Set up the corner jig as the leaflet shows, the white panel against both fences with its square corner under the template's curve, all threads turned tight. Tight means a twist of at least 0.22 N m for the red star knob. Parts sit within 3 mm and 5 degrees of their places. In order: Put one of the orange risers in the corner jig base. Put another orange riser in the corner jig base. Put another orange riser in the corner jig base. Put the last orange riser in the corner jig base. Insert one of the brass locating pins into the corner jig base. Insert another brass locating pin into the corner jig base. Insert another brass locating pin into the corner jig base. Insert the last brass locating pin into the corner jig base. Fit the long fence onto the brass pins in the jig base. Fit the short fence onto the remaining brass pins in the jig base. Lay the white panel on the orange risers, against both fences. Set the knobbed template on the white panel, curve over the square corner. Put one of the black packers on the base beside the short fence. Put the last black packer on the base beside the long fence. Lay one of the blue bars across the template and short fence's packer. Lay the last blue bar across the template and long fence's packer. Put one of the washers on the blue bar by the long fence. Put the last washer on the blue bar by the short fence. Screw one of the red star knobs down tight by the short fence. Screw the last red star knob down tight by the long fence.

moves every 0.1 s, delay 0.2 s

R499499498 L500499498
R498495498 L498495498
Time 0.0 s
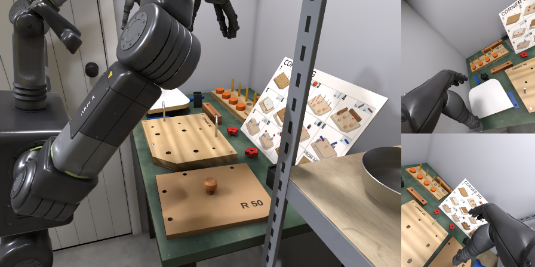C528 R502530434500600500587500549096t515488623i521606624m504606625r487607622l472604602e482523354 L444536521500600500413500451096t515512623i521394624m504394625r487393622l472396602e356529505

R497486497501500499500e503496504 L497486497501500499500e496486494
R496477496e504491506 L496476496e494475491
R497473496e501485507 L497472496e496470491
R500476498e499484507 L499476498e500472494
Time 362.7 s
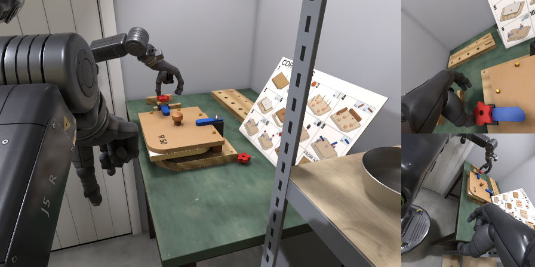C528 R461568335500600500504500600035t515512624i515581625m506543575r490540567l479539559e463557243 L472592499501600500421501438060t506495623i524420625m506420625r490460566l479461560e377563498

L503500479t516497502
L496501480t516507502e498498501
L489501485t513514503e491500500
L483501492t507518502e488503499
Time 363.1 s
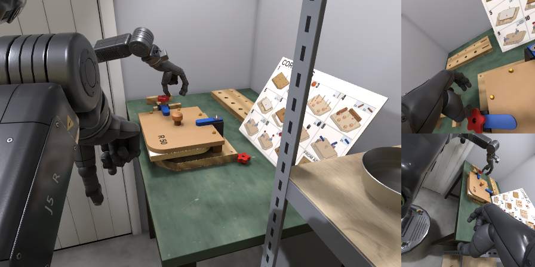C528 R461568335500600500504500600035t515512624i515581625m506543575r490540567l479539559e463557243 L476592494502600501421502439036t508471622i524420625m506420625r490460566l479461560e381562498

L482502499t501517501e486505499
L485501505t497514500e486505498
L489500511t496510500e488504498
L494499514t495505500e491503499
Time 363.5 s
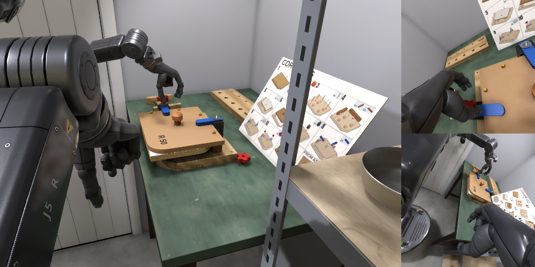C528 R461568334500600500504500600035t515512624i515581625m506543575r490540567l479539559e463557243 L471592490502600501421502438051t525486625i524420625m506420625r490460566l479461560e376563498

L501499514t494501500e498501500
L506500513t493497500e503500500
L511500510t492493500e508498501
L515499506t494489500e511496502
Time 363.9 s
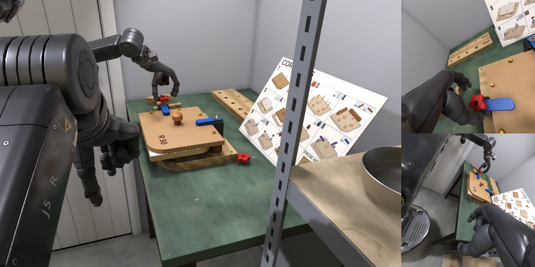C528 R461568335500600500504500600035t515512624i515581625m506543575r490540567l479539559e463557243 L468592496501600500421501438063t521498624i524420625m506420625r490460566l479461560e373564498

L517499499t497487500e514495502
L516500493t503486500e514495502
L513499487t508487500e512496502
L509499482t512490501e509497501
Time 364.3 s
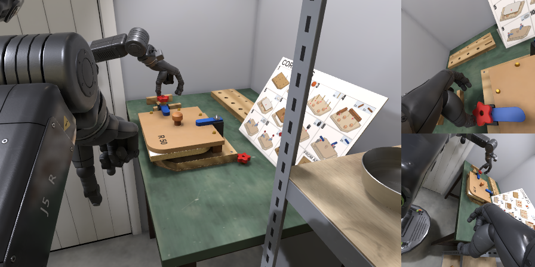C528 R461568335500600500504500600035t515512624i515581625m506543575r490540567l479539559e463557243 L472593499501600500421501438060t506496623i524420625m506420625r490460566l479461560e376563498

L503500479t513497502e506498500
L496501479t516507503e500500500
L489502484t513514503e493502500
L484502491t509519502
